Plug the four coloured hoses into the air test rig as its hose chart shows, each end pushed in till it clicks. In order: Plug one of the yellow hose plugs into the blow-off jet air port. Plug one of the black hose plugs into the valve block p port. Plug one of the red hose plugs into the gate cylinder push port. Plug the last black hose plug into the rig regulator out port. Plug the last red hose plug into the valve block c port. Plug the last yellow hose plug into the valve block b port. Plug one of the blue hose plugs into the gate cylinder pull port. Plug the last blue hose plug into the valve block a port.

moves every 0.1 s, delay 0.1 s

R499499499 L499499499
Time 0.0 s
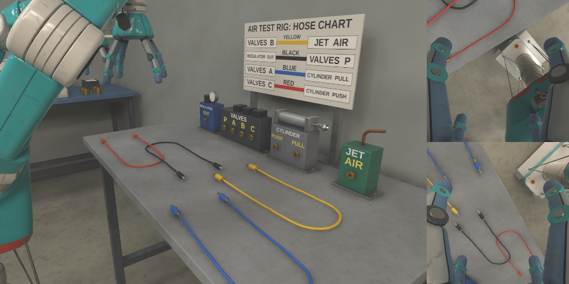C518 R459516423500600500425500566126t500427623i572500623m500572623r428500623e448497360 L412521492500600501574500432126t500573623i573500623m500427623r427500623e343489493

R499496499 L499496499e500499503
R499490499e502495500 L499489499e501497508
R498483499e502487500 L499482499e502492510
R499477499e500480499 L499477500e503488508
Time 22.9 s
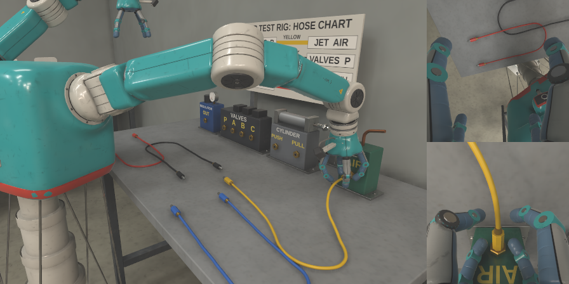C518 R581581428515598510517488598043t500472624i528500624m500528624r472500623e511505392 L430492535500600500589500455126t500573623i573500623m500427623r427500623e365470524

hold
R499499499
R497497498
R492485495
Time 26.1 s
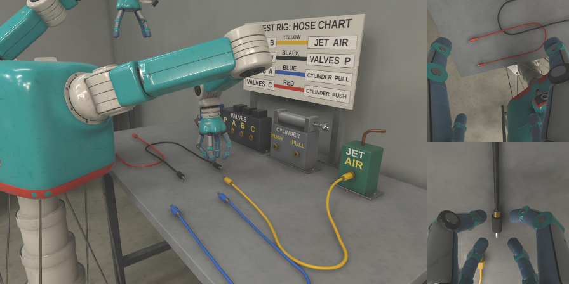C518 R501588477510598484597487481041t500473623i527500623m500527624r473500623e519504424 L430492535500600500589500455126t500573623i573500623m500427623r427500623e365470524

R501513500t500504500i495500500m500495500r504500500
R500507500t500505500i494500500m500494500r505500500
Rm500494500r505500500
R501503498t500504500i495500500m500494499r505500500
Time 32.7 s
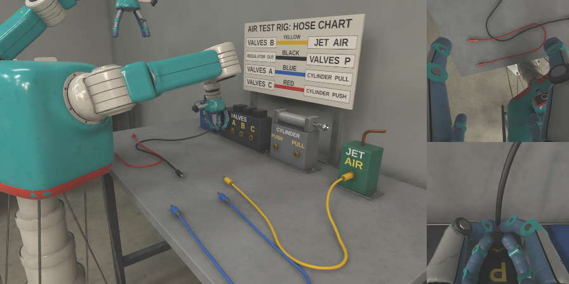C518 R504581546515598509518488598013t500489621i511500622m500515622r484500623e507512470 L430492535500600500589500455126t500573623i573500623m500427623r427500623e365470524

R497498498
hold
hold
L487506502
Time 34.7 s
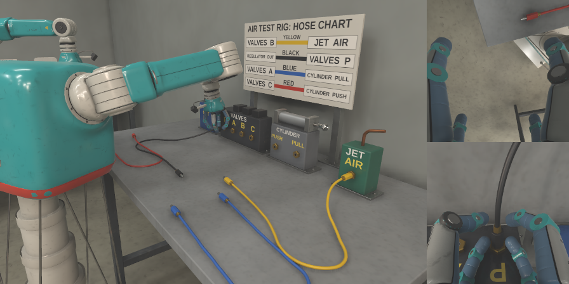C518 R503581545515598510518487598040t500472623i526500623m500526623r474500623e507511470 L358542559501600501589499455126t500573623i573500623m500427623r427500623e283491548

R483472492500498500500t500502500i499500500r501500500e500481493 L466521510
R468467494500490500500m500499500e497480497 L474516507500500501500
R455471497500483500500e494483502 L482511505
R447484503499477500500m500499500e490491510 L491505503
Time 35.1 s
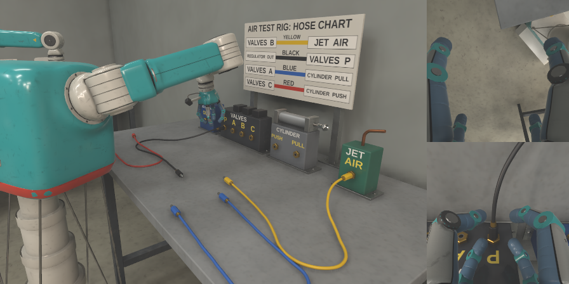C518 R493570543514598512508487599041t500473623i527500623m500528623r473500623e506504468 L345551563500600500589500455126t500573623i573500623m500427623r427500623e274495544

R445494507499475500500e486496517
R445500509500473500500e485501520
R445502510500472500500e483502521 L500498499
R446504509500471500500
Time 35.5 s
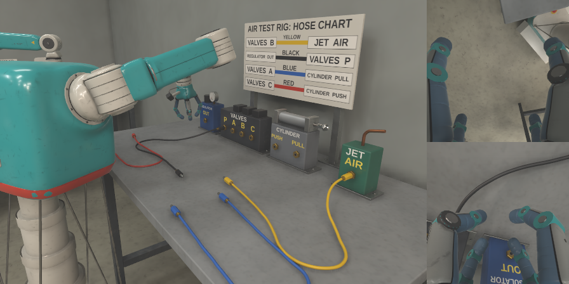C518 R470568546509598516471487595040t500473623i527500623m500527623r473500623e499503477 L344552564500600500589500455126t500573623i573500623m500427623r427500623e273495544

R447503510500471500500
R447503510500472500500
R446504510500473500500
R445506510500473500500e470508525
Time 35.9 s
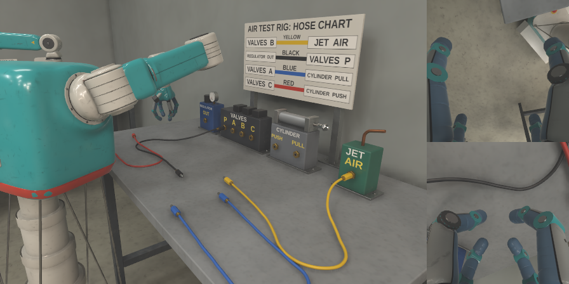C518 R447570551501598518434488574040t500473623i527500623m500527623r473500623e490506487 L344552564500600500589500455126t500573623i573500623m500427623r427500623e273496544

R446508510500475500500e467507524
R451511508500479500500
R458514506500484500500
R469514504500491500500
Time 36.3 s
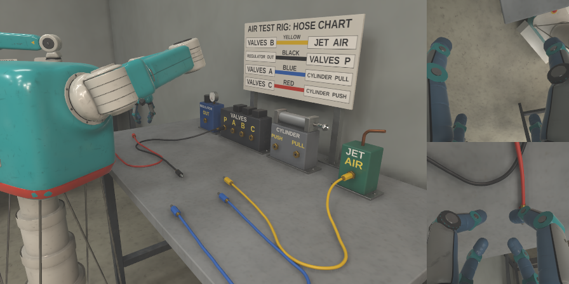C518 R424575555495599516413488547040t500473623i527500623m500527623r473500623e476511496 L343552564500600500589500455126t500573623i573500623m500427623r427500623e274496544

R479512502501496500500
R489506501
hold
hold
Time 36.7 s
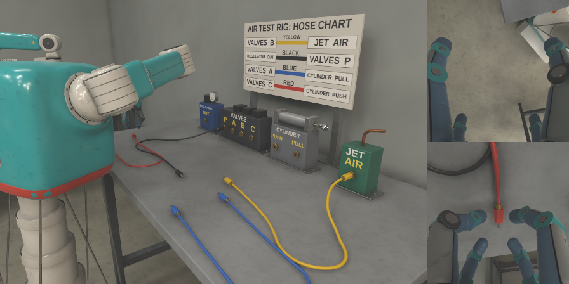C518 R417579556494598516410488542040t500473623i527500623m500527623r473500623e472513498 L344552564500600500589500455126t500573623i573500623m500427623r427500623e274496544

R500499499
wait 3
R500499499 L499498498
hold
R500499499
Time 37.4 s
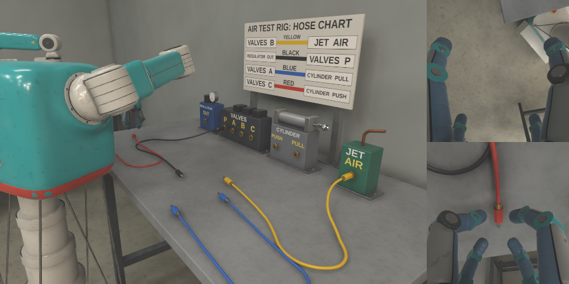C518 R417580556494598517410488542040t500473623i527500623m500527623r473500623e472513498 L343552564500600500589500455126t500573623i573500623m500427623r427500623e273496544

hold
L500498500
R499503501499500500500
R498511503497500499500
R498519503496499498500
R498521503497499498500
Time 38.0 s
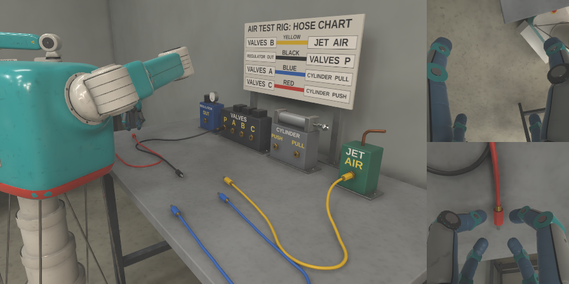C518 R416583557495599514410490542040t500473623i527500623m500527623r473500623e469517499 L343552564500600500589500455126t500573623i573500623m500427623r427500623e273496544

R499520501498499499500
R499515500e495506502
R500509500t500505500i495500500m500495500r504500500e498504501
R500503499e500502500
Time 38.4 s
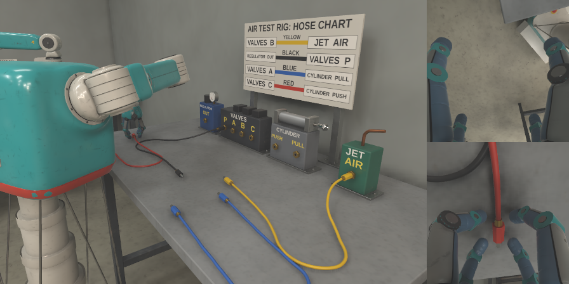C518 R416591557496599511409492541040t500473623i527500623m500527623r473500623e467520500 L344552564500600500589500455126t500573623i573500623m500427623r427500623e273495544

R500502499t500505500i495500500m500495500r504500500
Rt500505500i495500500m500495500r504500500
Rt500505500i495500500m500495500r504500500
Rt500505500i495500500m500495500r504500500
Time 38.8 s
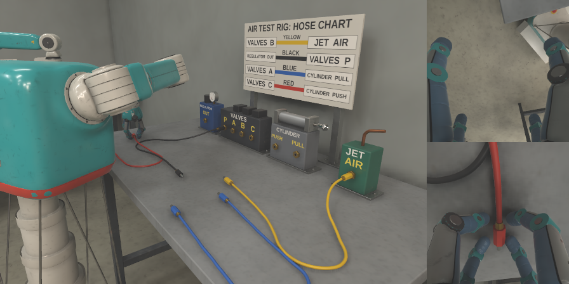C518 R416591557496599511409492541029t500478623i521500623m500521623r478500623e467520500 L343552564500600500589500455126t500573623i573500623m500427623r427500623e273495544

Rt500505500i495500500m500494500r505500500
Rt500505500i495500500m500494500r505500500
Rt500505500i495500500m500499499r499500500
Rt500505500i495500500m500500499r499500500
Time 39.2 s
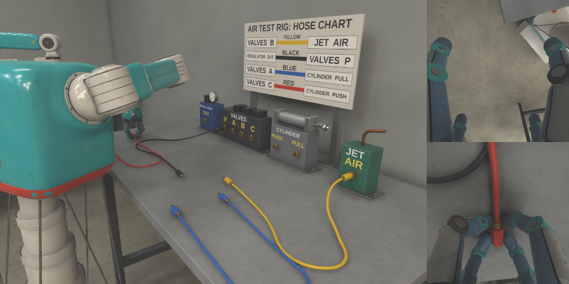C518 R416591557496599511409492541020t500484623i516500623m500517624r481500624e467520500 L343552564500600500589500455126t500573623i573500623m500427623r427500623e273495544

Rt500501499i498500499m500497498r502500499
Rt500514492i480500488m500475487r524500488
Rt500526481i465500470m500460469r540500470
R499492499t500533471i458500454m500455453r545500454
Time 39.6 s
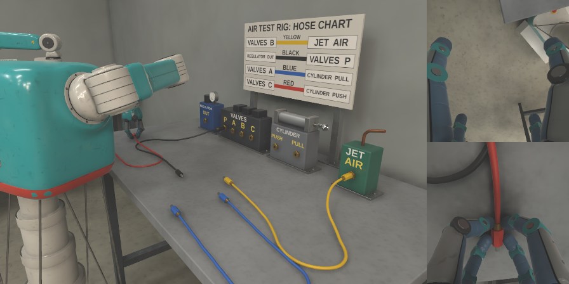C518 R416592557496599511409492541016t500487622i513500622m500515623r483500623e467520500 L343552564500600500589500455126t500573623i573500623m500427623r427500623e273495544

R499476498500502500500r544500455
R505461494500505500500t500529475i462500460m500457457r541500460
R515453487500508501500t500524482i466500470m500462467r537500469
R528459478500511501500t500522484i469500474m500464471r534500473e532471482
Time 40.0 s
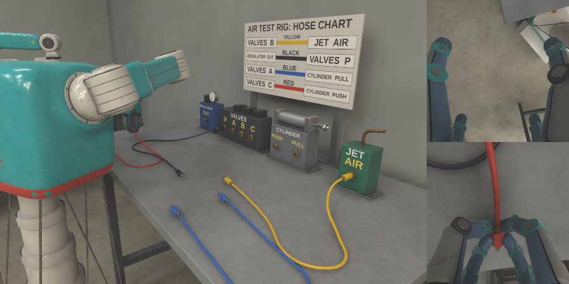C518 R418581556497599511411492546013t500489621i511500621m500515622r484500622e472512498 L343552564500600500589500455126t500573623i573500623m500427623r427500623e273495544

R539474470500513500500e542476474
R545488464500514500500t500524482i467500471m500462468r536500470e545484470
R547495462500514500500t500527479i464500465m500459462r539500464e545490466
R547498462499515500500t500528478i463500463m500458460r541500462e542493463
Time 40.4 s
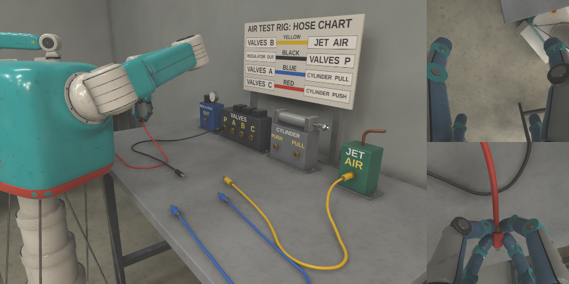C518 R435571543499599513422491562013t500488621i511500621m500515622r484500622e491504485 L343552564500600500589500455126t500573623i573500623m500427623r427500623e273495544

R547499463499516500500e538494461
R547499463500517500500e535494458
R547499463500518500500e532494455
R547499463499518500500
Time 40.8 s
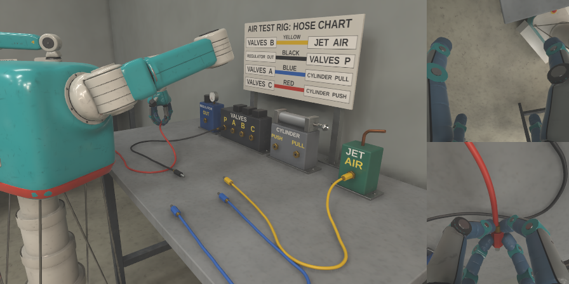C518 R456571527502599513439491579013t500489621i511500621m500515622r484500622e506502467 L343552564500600500589500455126t500573623i573500623m500427623r427500623e273495544

R547499463499517500500
R547499463500517500500
R547499463500518500500
R547499463500518500500
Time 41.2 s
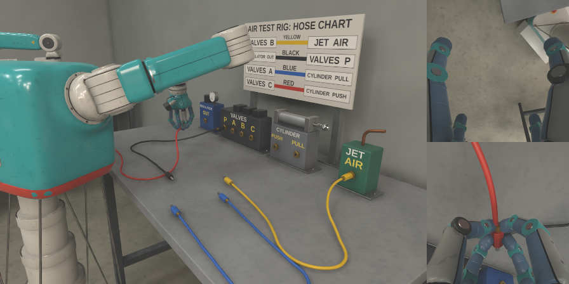C518 R476571512505599512462491592013t500489621i511500621m500515622r484500622e516501445 L343552564500600500589500455126t500573623i573500623m500427623r427500623e273495544

R547499463500517500500
R548499463500517500500e503497447
R548499463500517500500
R547498464500516500500
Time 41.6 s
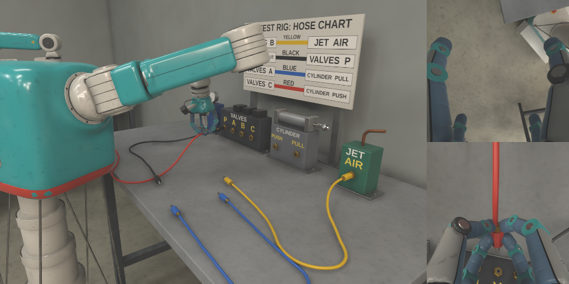C518 R497571496508599511487490599013t500489621i511500621m500515622r484500622e518501421 L344552564500600500589500455126t500573623i573500623m500427623r427500623e273495544

R548498463500514499500
R550501466500513499500
R551505471500513499500
R549510481500511500500
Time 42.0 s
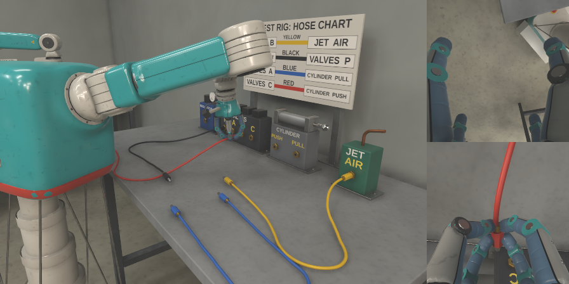C518 R518572481510599509508490599013t500489621i511500621m500515622r484500622e515502404 L343552564500600500589500455126t500573623i573500623m500427623r427500623e273495544

R543514494500508500500
R532515504500504499500
R521513508t500529476i462500460m500457457r542500459
R512508507t500530474i461500457m500456454r543500456
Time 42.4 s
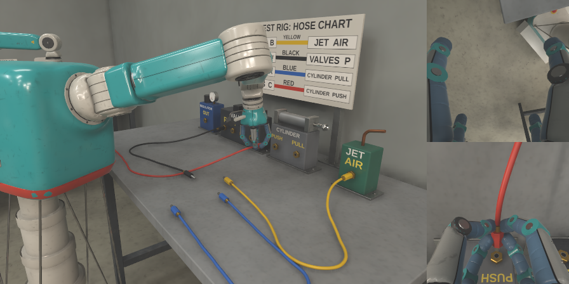C518 R535578480511599508518490598013t500489621i511500621m500515622r484500622e517504407 L343552564500600500589500455126t500573623i573500623m500427623r427500623e273495544

hold
hold
hold
hold
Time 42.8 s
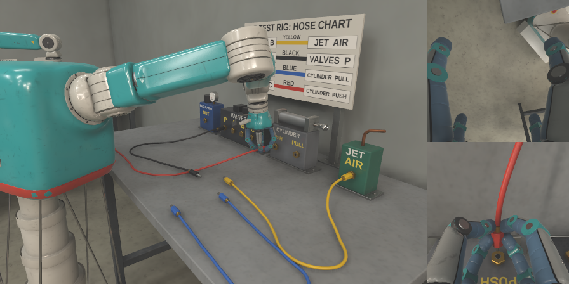C518 R537580481512599508518490598013t500489621i511500621m500515622r484500622e517505408 L343552564500600500589500455126t500573623i573500623m500427623r427500623e273495544

hold
hold
R499498500
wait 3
R503500501501501498500
R505502503502501496500
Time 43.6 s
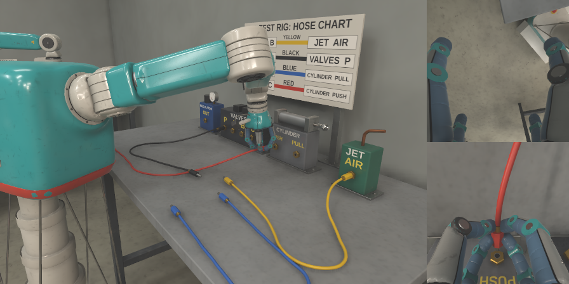C518 R537580481512599508518490598013t500489621i511500621m500515622r484500622e517505408 L343552564500600500589500455126t500573623i573500623m500427623r427500623e273495544

R506503504503500496500
R505502504503500496500
R505500503
R504499502
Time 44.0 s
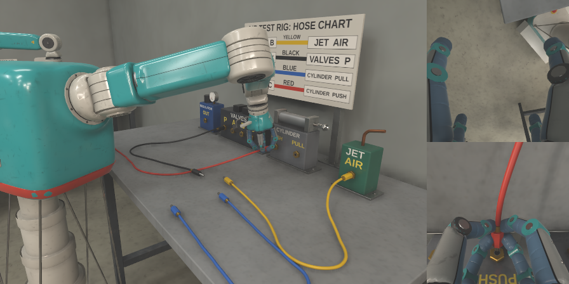C518 R539581483518598512518485597013t500489621i511500621m500515622r484500622e517505409 L343552564500600500589500455126t500573623i573500623m500427623r427500623e273495544

R505499502
R505499503
R507498504
R509498505
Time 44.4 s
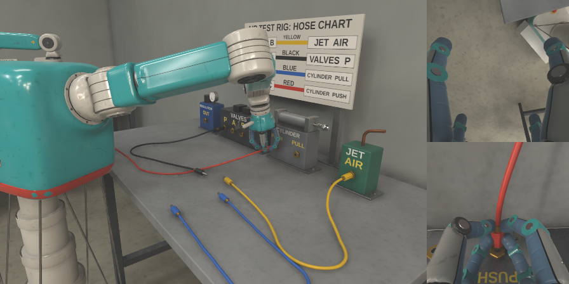C518 R541581484518598512518485597013t500489621i511500621m500515622r484500622e518505411 L343552564500600500589500455126t500573623i573500623m500427623r427500623e273495544

R511499507
R512499508e501497510
R513498508e501497510
R515498510501500498500e502501509
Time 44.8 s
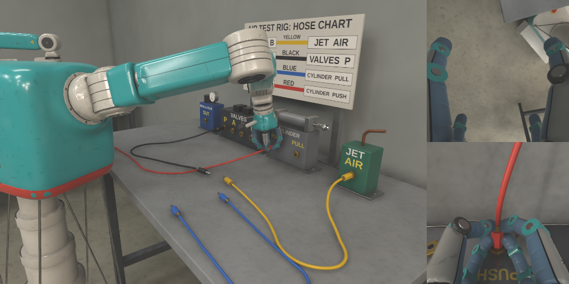C518 R544581486517598511518486597013t500489621i511500621m500515622r484500622e518505414 L343552563500600501589500455126t500573623i573500623m500427623r427500623e273495544

hold
hold
R507499505
R503499502
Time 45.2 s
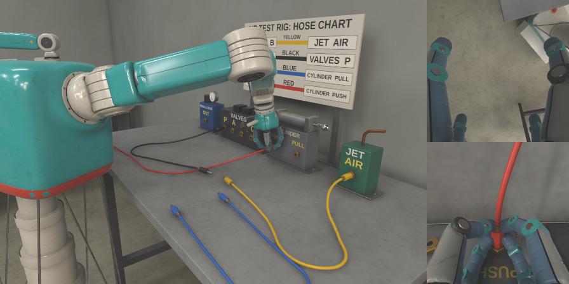C518 R544581486517598511518486597013t500488621i511500621m500515622r484500622e518505414 L343552563500600501589500455126t500573623i573500623m500427623r427500623e273495544

R500499500
R498499499
R498499499
hold
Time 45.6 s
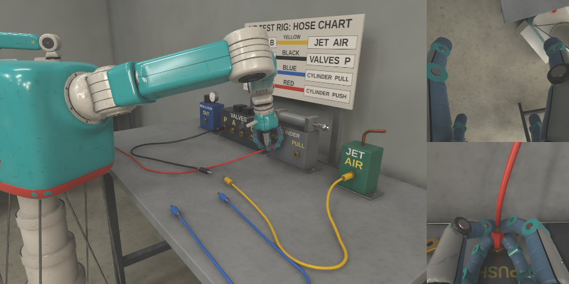C518 R544581486519598512518485597012t500489621i511500621m500515622r484500622e518505412 L344552564500600500589500455126t500573623i573500623m500427623r427500623e273495544

hold
R498499499t500527478i463500464m500459460r540500462
Rt500512491i479500484m500475482r525500483
Rt500492500i505500499m500501498r500500498
Rt500485502i516500502m500512501r489500501 L499499499
Rt500484503i518500502m500513501r488500501
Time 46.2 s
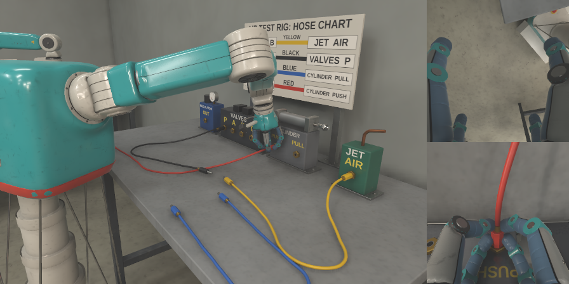C518 R544581486519598512518485597022t500483621i515500621m500518622r481500622e518505412 L343552564500600500589500455126t500573623i573500623m500427623r427500623e273495544

Rm500513501r488500501
Rt500496500i506500501m500506500r494500500
Rt500501500i501500500m500501500r499500500
Rt500501500i499500500r502500500
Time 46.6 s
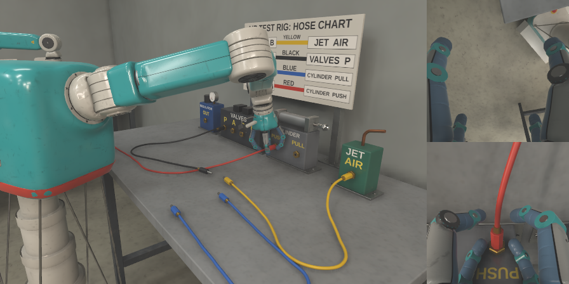C518 R543581486519598512518485597041t500473623i528500623m500528623r472500623e518505412 L343552564500600500589500455126t500573623i573500623m500427623r427500623e273495544

Rt500501500m500498500
R499498499i499500500
hold
R495491497
R488477492500501500500
R477469488500509501500
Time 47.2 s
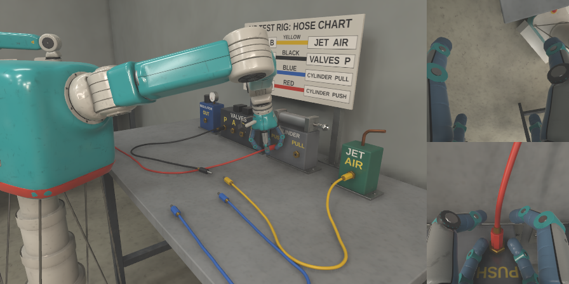C518 R542579485519598512518485597040t500473623i527500623m500527623r473500623e517504409 L343552564500600500589500455126t500573623i573500623m500427623r427500623e273495544

R465470485500520502500
R458479485500528502500
R456490486499532502500
R456498487499533503500
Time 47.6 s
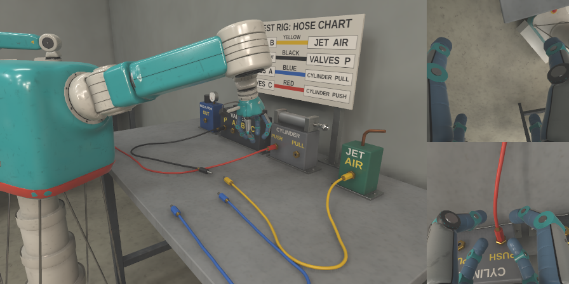C518 R527568479520598506548485587040t500473623i527500623m500527623r473500623e515501404 L343552564500600500589500455126t500573623i573500623m500427623r427500623e273495544

R456503488500534503500
R456506488500534502500
R456508488500534502500
R457510488500532502500
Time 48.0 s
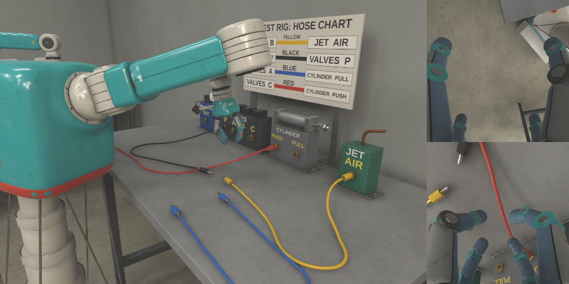C518 R508570473519598496583486553040t500473623i527500623m500527623r473500623e516501407 L343552564500600500589500455126t500573623i573500623m500427623r427500623e273495544

R459514487500528502500
R465515488501521502500e502500511
R474514492501511501500e501496512
R484509495500504501500e500494510
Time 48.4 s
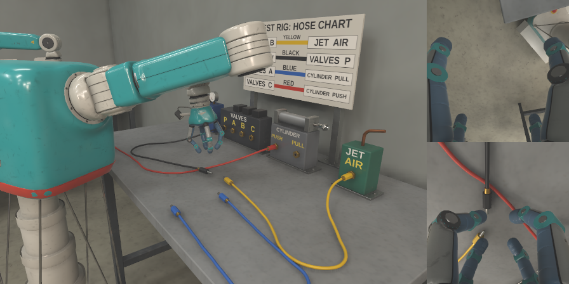C518 R492576468515598490597487521040t500473623i527500623m500527623r473500623e517501413 L343552564500600500589500455126t500573623i573500623m500427623r427500623e273495544

R493504498
hold
hold
hold
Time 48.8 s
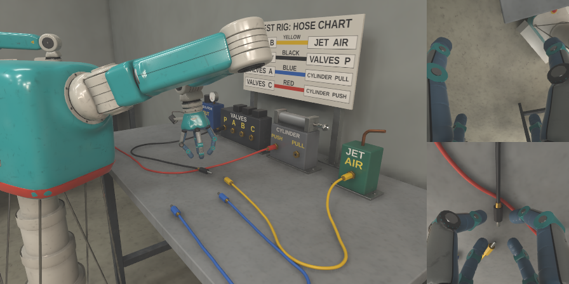C518 R490578467514598490597488519040t500473623i527500623m500527623r473500623e517500414 L343552564500600500589500455126t500573623i573500623m500427623r427500623e273495544

R508505493
R517513487
R518520487
R513524490
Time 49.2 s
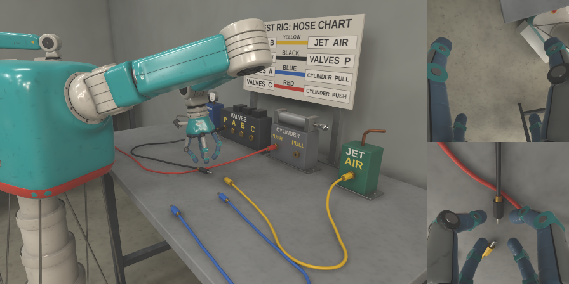C518 R495584464514599490597488519040t500473623i527500623m500527623r473500623e517502409 L343552564500600500589500455126t500573623i573500623m500427623r427500623e273495544

R507523495
R502518498
R496509502
R491503505
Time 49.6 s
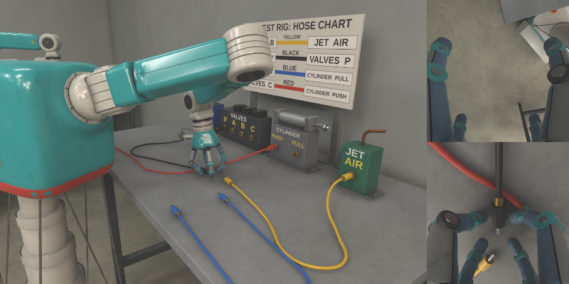C518 R496591463514599490597488519038t500476622i526500622m500527623r473500623e518504410 L343552564500600500589500455126t500573623i573500623m500427623r427500623e273495544

R489502507i501500501
R489501507t500495502i503500502
R492501504t500494503i505500502
Rt500493503
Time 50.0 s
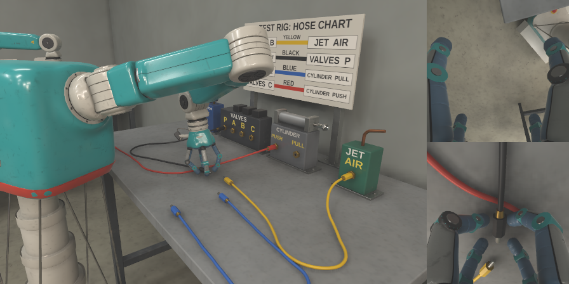C518 R493591465514599490597488519035t500478621i523500622m500527623r473500623e518505415 L343552564500600500589500455126t500573623i573500623m500427623r427500623e273495544

Rt500492503i507500502
Rt500491503i507500502
R498502500500500500500t500490504i508500503
R496502502500502500500t500489504i508500503
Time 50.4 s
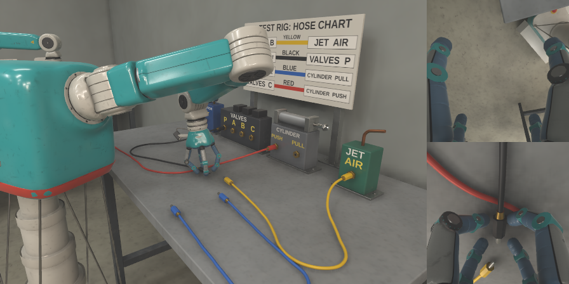C518 R493591465514599490597488519035t500478622i524500622m500527623r473500623e518505415 L343552564500600500589500455126t500573623i573500623m500427623r427500623e273495544

R494502503500504500500t500497503i501500502m500496500r504500500
R494503504t500501501i498500501
R495504503t500503501i497500501m500496500r505500500
R496504503500501500500t500503501i497500501m500495500r505500500
